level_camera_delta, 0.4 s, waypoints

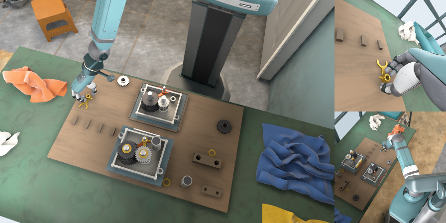R -309 820 430, 0 100 0, -86 0 -52, 28, tips 15 26 124, 24 68 125, 6 68 125. Base. Camera 858, 3 92 40, 100 -3 0

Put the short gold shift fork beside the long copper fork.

R500500500500500500490t500504500i500494500m500493500 B500500500
